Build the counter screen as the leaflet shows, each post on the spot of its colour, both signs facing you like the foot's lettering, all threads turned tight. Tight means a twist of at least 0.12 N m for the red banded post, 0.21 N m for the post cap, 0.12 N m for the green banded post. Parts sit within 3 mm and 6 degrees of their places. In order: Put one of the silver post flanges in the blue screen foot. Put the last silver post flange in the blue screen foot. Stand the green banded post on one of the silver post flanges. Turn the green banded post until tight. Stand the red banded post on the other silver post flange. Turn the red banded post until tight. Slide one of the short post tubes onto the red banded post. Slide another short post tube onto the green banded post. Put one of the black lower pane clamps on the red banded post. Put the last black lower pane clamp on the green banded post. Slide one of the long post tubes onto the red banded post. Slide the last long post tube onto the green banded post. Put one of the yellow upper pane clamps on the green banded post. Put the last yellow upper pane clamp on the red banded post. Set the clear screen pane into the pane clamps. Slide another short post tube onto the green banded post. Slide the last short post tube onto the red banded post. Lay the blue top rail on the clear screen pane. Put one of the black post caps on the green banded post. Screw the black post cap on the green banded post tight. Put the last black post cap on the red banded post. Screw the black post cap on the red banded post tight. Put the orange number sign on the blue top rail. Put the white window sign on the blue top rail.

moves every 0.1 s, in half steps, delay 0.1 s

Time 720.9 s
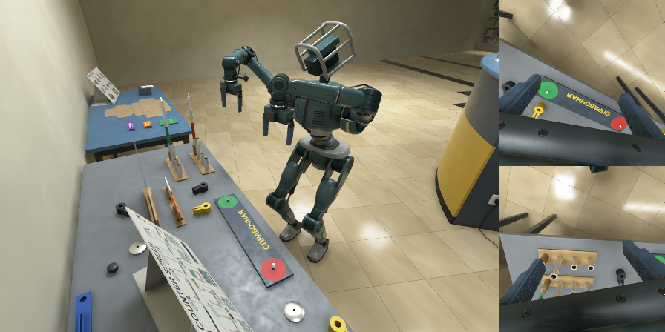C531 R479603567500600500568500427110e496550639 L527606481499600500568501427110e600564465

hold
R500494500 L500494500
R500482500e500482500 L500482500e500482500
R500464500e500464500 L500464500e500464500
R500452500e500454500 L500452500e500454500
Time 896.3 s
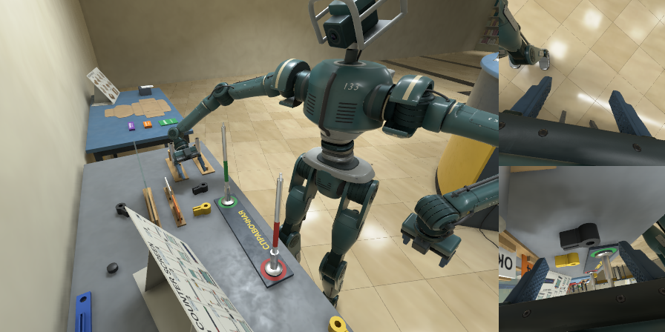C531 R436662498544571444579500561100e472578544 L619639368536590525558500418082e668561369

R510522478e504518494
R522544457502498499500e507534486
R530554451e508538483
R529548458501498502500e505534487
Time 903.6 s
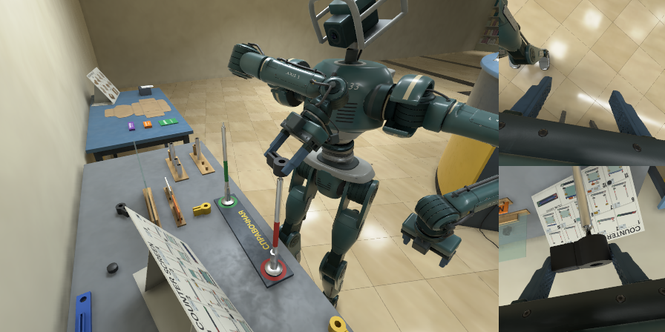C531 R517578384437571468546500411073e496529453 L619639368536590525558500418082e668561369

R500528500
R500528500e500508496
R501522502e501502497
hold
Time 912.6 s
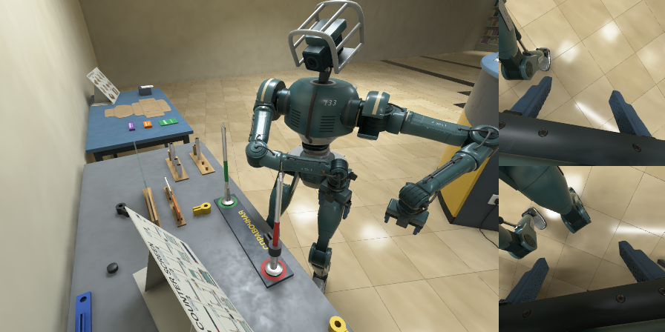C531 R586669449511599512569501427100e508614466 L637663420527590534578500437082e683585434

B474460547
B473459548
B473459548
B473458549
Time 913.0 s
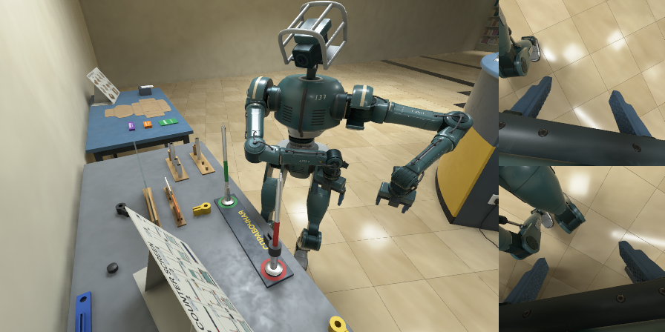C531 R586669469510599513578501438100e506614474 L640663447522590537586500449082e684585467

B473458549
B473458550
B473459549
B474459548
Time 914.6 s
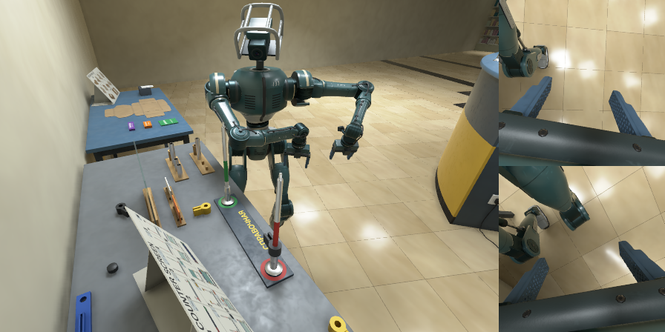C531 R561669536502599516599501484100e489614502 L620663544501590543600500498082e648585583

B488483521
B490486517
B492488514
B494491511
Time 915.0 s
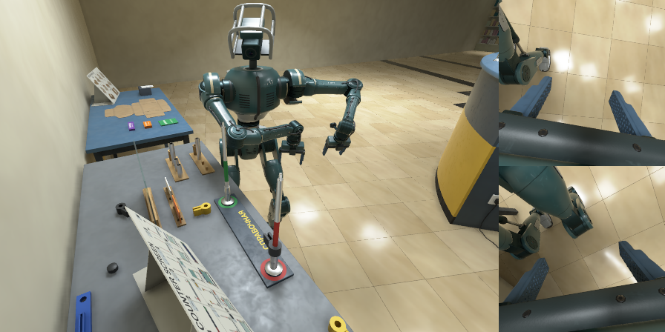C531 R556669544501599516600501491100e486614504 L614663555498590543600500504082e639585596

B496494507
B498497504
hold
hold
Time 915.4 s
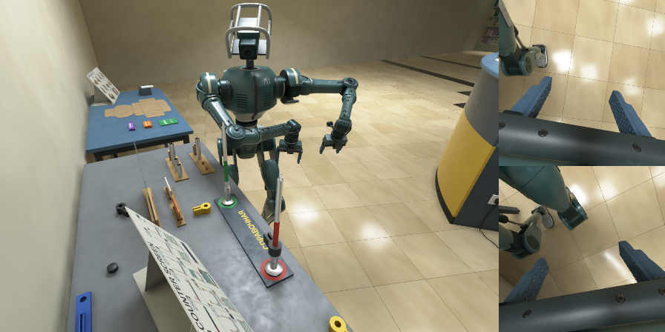C531 R554669546501599516600501493100e485614505 L611663559497590543600500507082e636585600

R494498496
R463482482
R429466464
R412460456
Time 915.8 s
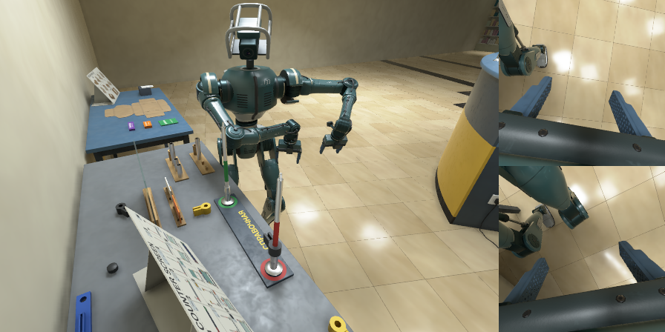C531 R551668545500599516600501493100e482614503 L611663559497590543600500507082e636585600

R409460455500498500500
R409460455
R408458456e405470469
R408458456e403466476
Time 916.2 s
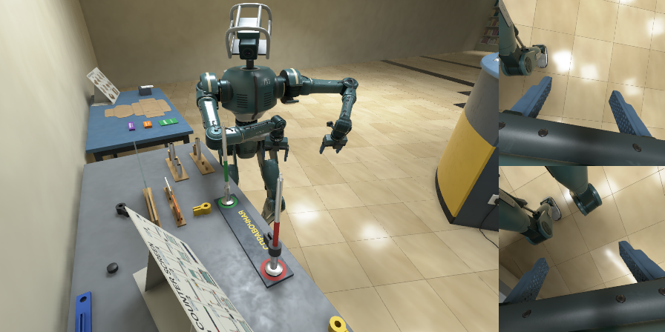C531 R532659535501599516600500494100e462610494 L611663559497590543600500507082e636585600

R409460455
R409460455501498502500
R408458456
R409458455
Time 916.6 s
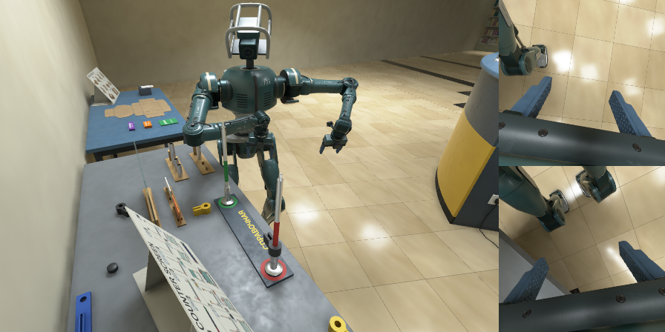C531 R512651525501599516600500494100e441604491 L611663559497590543600500507082e636585600

R409460455
R408460456503498501500
R408460456
R409458455
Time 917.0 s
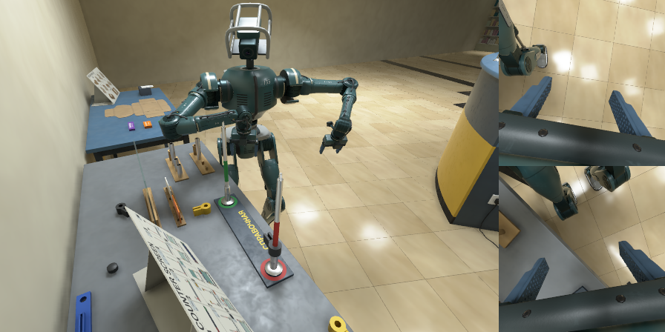C531 R493642516501599516600500495100e418597494 L611663559497590543600500507082e636585600

R411458455
R413456454
R415454453500500500500
R417452452
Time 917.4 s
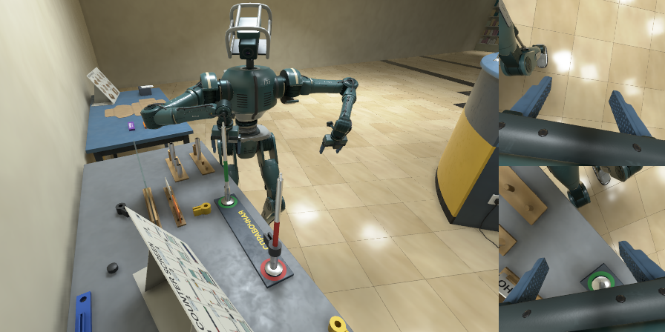C531 R474633506500599516600500495100e399590505 L611663559497590543600500507082e636585600

R416452450
R417452452
R423454456
R450472472
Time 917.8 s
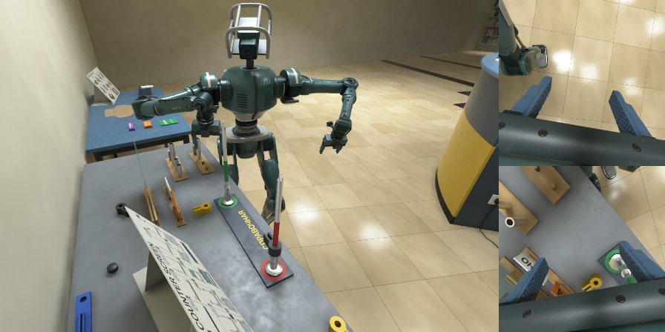C531 R456623495501599516600500495100e387585516 L611663559497590543600500507082e636585600

hold
R499500498
R502500499500500500500
hold
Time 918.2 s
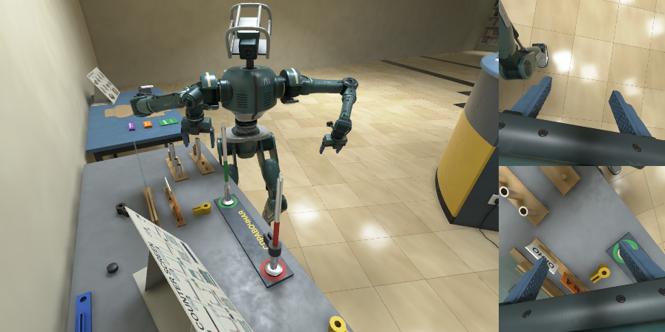C531 R450619492500599516600501495100e385584519 L611663559497590543600500507082e636585600

hold
B499505500
B498513499
B497521498
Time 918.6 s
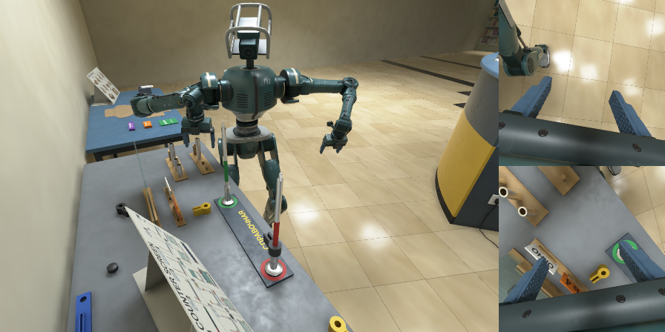C531 R450619492501599516600500495100e386584519 L612663559497590544600500507082e636585600

B497527498
B496529498
B496527498
B497522498
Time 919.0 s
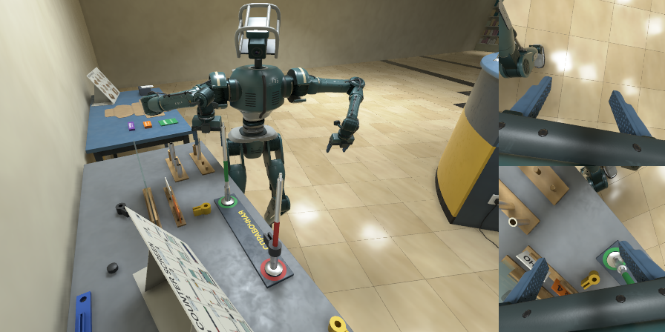C531 R461619497500599516600500495100e395584523 L623663562498590543600500506082e646585603

B498515498
hold
B501495500
B504485499
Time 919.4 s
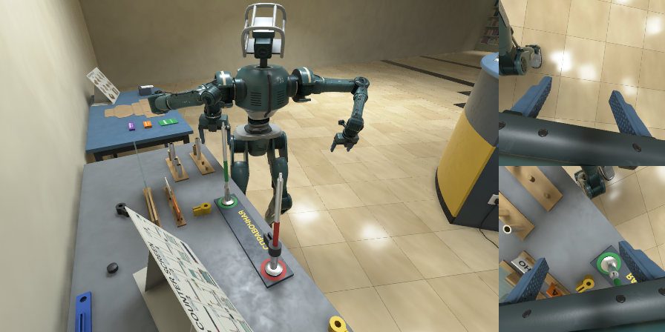C531 R466619499500599516600501494100e401584526 L628664564498590543600500506082e653585605

R497502499 B505478498
B506473498
B507471498
B507471498
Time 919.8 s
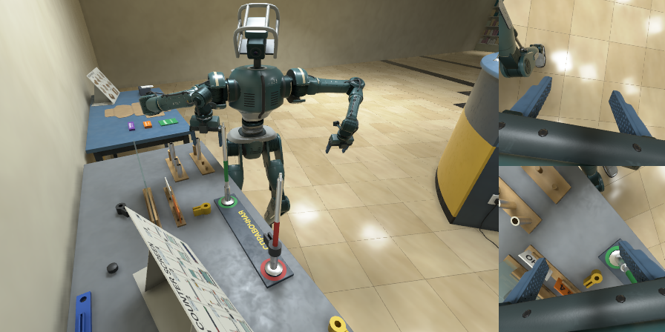C531 R456619495500599516600501494100e393584523 L618663559498590543600500505082e645585601

B506475498
B504481498
B502490499
hold
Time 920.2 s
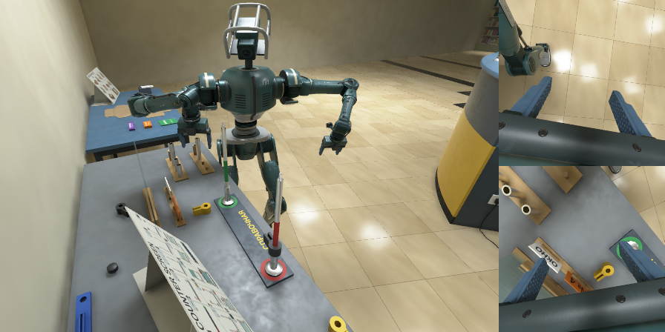C531 R446619490501599516600500493100e383584519 L609663554498590544600500505082e635585595

hold
hold
hold
hold
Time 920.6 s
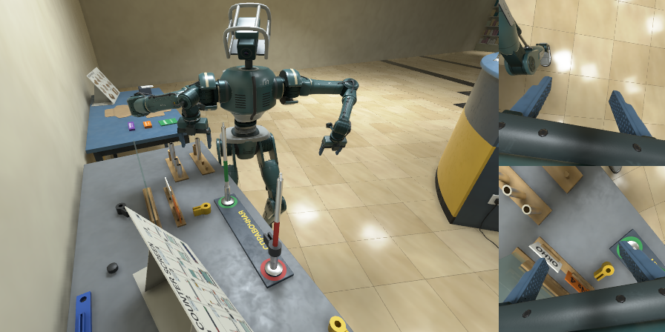C531 R446619491501599516600500493100e382584519 L609663554498590543600500505082e634585595

hold
R475488463491490500500
R448474429483480501500
R432464419480478500500
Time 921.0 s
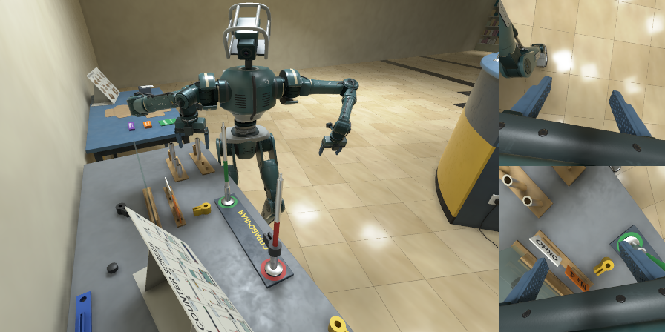C531 R443617485500599512600500498100e382584519 L609663554498590543600500505082e634585595

R430460424479478498466
R428454427479478498500
R427452432479478498500
R423452436479478497500
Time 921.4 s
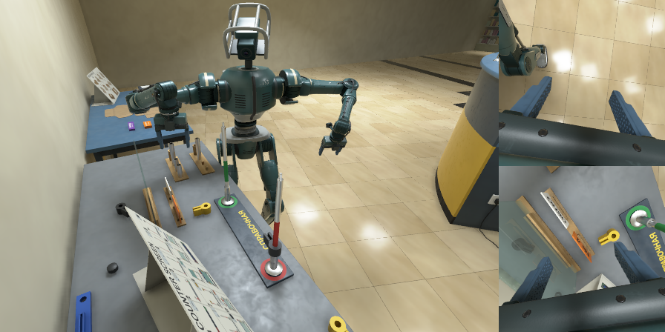C531 R428608469500600497599500514083e380582522 L609663554498590543600500505082e634585595

R421452442478476495500
R417454448478476495500
R414458451477476493500
R409466455476474491500
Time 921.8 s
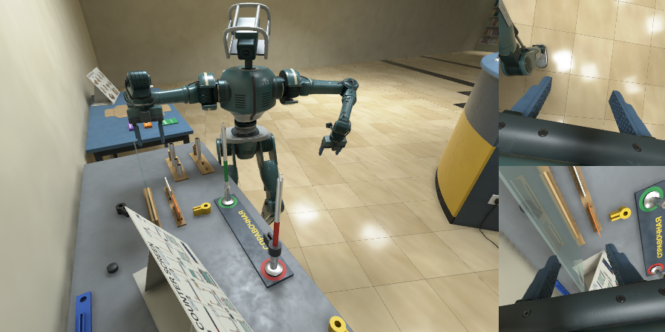C531 R411598457506598482595500531066e377580526 L609663554498590543600500505082e634585595

R407474461476474491500
R407488470477474488500
R411504479477474488500
R414526489477474488500
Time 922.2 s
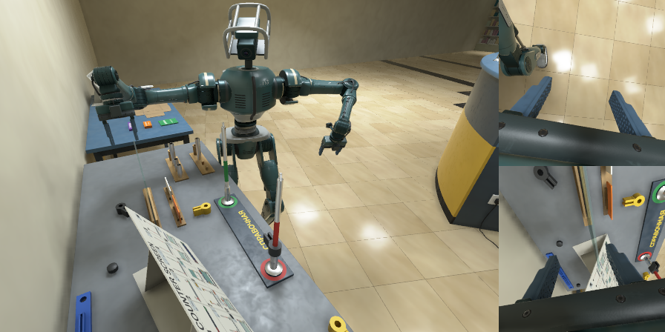C531 R391594449518593469587499549066e375580531 L609663554498590543600500505082e634585595

R418546498478474486500
R426564505481476487500
R435574512483478488500
R448582517486480489500
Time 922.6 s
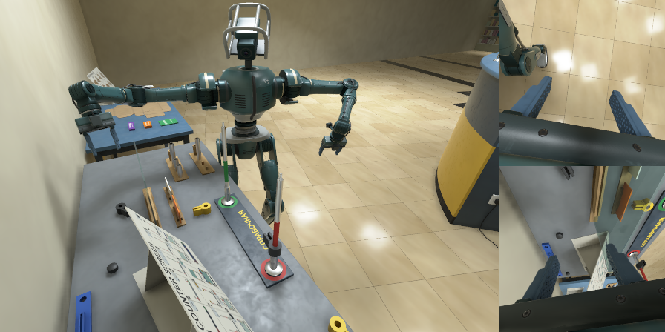C531 R375605449534586461576500565066e371580540 L609663554498590543600500505082e634585595

R456588520487482491500
R462592522489484490500
R466594522490486492500
R472596521490488492500
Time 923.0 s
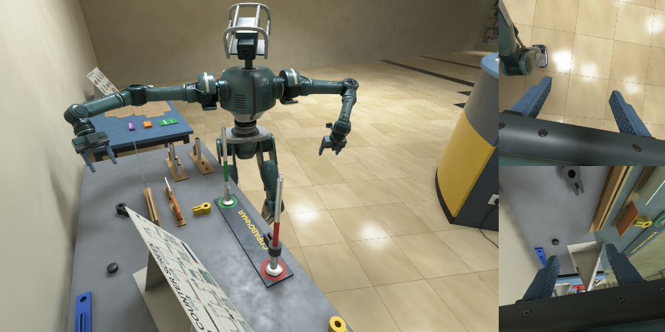C531 R366624453546579459567500574066e370580546 L609663554498590543600500505082e634585595

R478596523492488493500
R479598522494488492500
R482598523494488492500
R484600523493490494500
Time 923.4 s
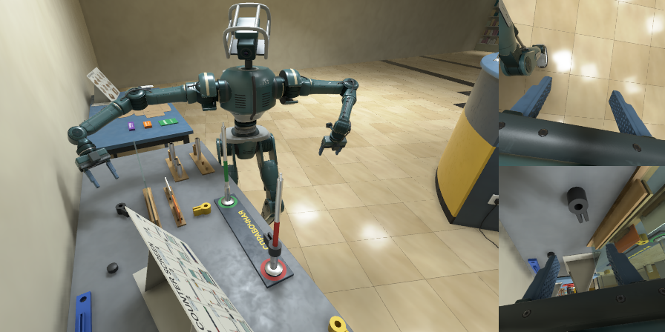C531 R361646458554573459561499580066e371583542 L609663554498590543600500505082e634585595

R488592521494492496500
R493558514497494497500
hold
hold
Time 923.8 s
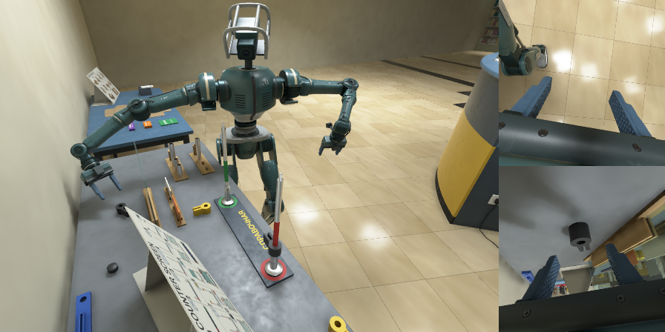C531 R358662462559570460556500583066e374593534 L609663554498590543600500505082e634585595

R500498500
R501504497
R517524484503500501500
R533546472
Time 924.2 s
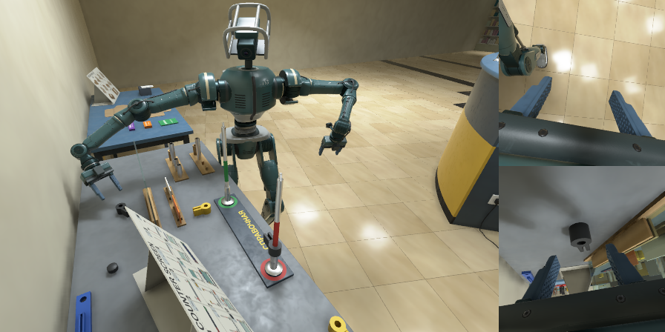C531 R359662461558570460556500583066e374594534 L609663554498590543600500505082e634585595

R540556467e520546476
R538552472
R530542480
R523526483500498500500
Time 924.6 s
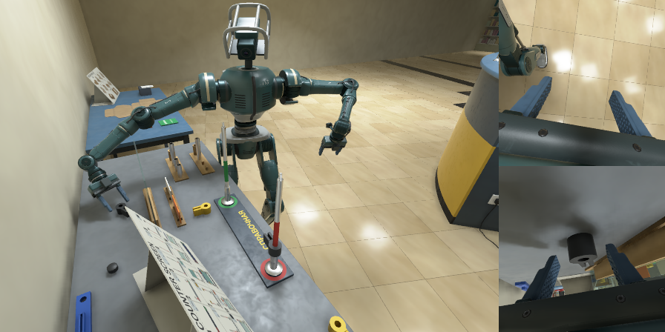C531 R367673455558571461556500583066e378601530 L609663554498590543600500505082e634585595

R513514490
hold
hold
hold
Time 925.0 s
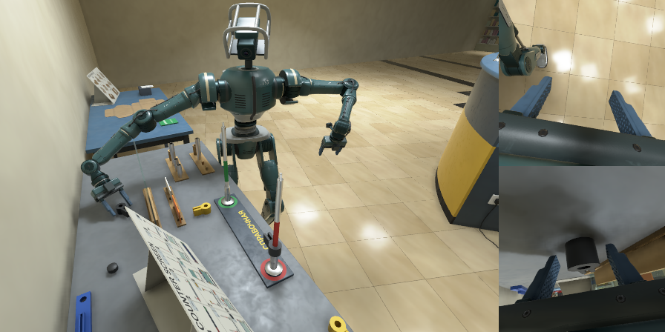C531 R369676453559571461556500583066e381604527 L609663554498590543600500505082e634585595

R500500500500500500460
R500500500500500500460
R500500500500500500460
R500500500500500500460
R500500500500500500460
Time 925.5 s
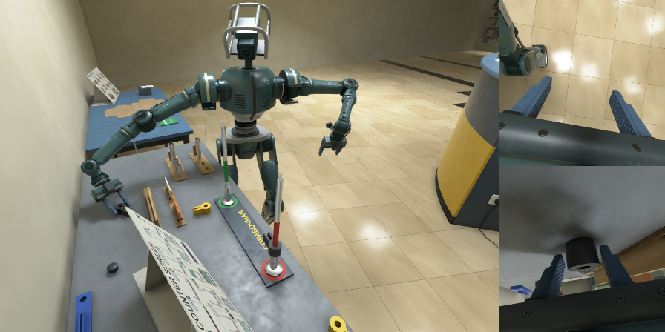C531 R369675453559571461556500583046e381604527 L609663554498590543600500505082e634585595

R500500500500500500460
hold
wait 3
R500476500e485488520
R500452500e474472534
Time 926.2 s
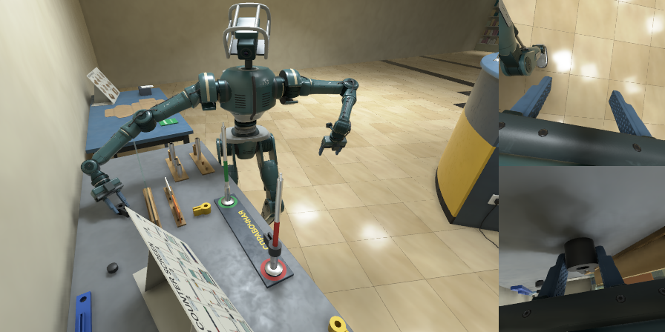C531 R369675453559571461556500583039e381604527 L609663554498590543600500505082e634585595

R500438500e474464534
R503436497
R508422483
R515406469
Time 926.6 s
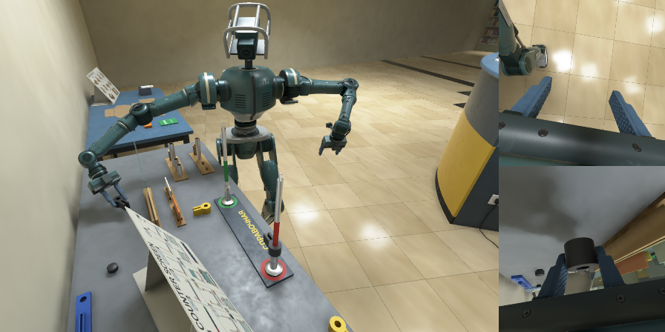C531 R369664453558571461556500583039e375597534 L609663554498590543600500505082e634585595

R521398464
R525398462
R527398462
R528400461
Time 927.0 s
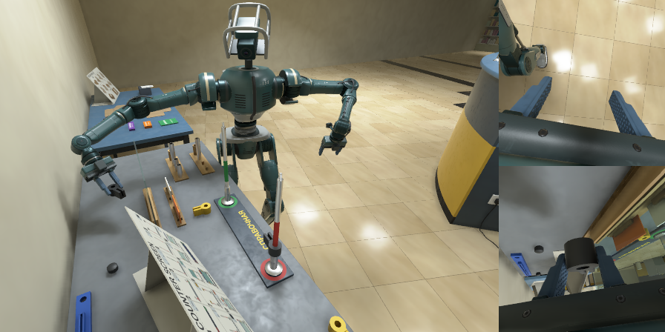C531 R373643446558571461556500583039e374590534 L609663554498590544600500505082e634585595

R533402461502500499500
R537404461
R544406462
R550408464499500498500
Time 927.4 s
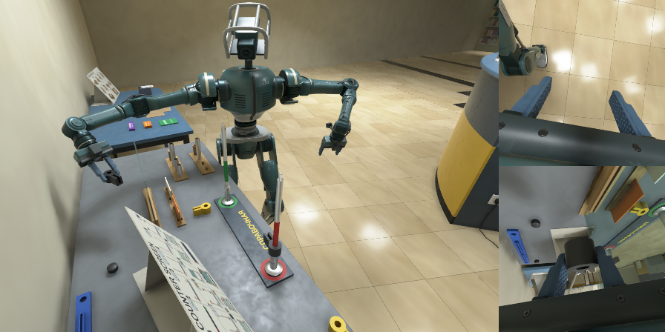C531 R380621438558571461556499583039e376588529 L609663554498590544600500505082e634585595

R557410465e517480466
R565414468e517476470
R574420475
R582430482
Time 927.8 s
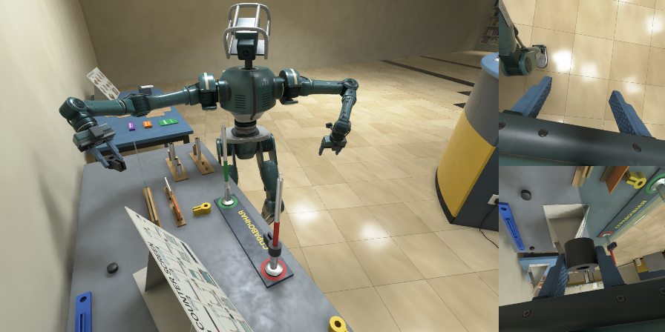C531 R392602431559571461556500583039e380584522 L609663554498590544600500505082e634585595

R593444497
R598456513500500500500
R599472534
R594484552
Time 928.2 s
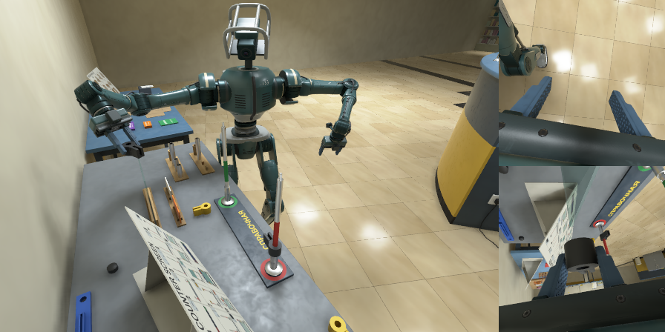C531 R411589430558571461556500583039e381583520 L609663554498590543600500505082e634585595

R583494572
R567498579
R538500555
R514500520502500499500
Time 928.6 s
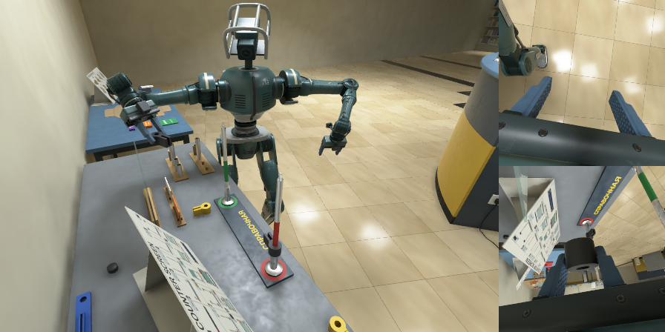C531 R429587444558571460556500583039e375583529 L609663554498590543600500505082e634585595

R501502502
hold
B500501499
B499505493
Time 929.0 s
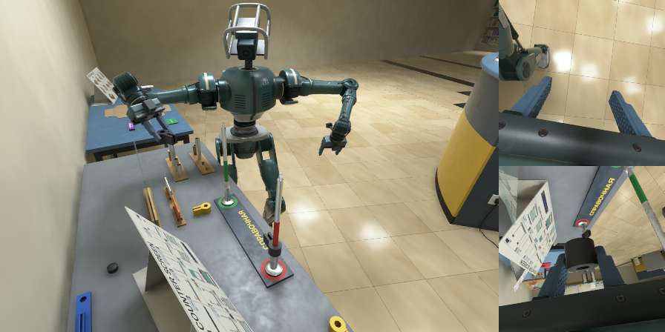C531 R431587447559571461556499583039e375582531 L609663554498590544600500505082e634585595

B499512481
B498519467
B497526455
B497530448
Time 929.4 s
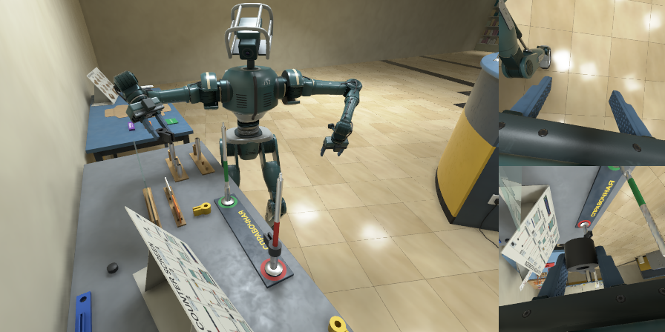C531 R428587452557571458560499580039e376582539 L611663550501590544600500499082e639585589

B497532446
B498531448
B498528454
B498521464
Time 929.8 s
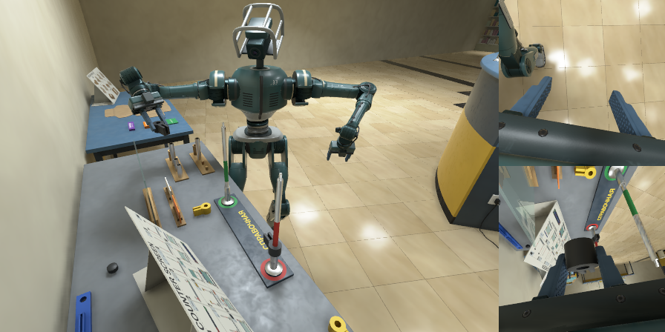C531 R420587468549571450572499569039e383582563 L617663536507590543599500484082e650585571

B498514476
B499506489
B501501492
B504499484
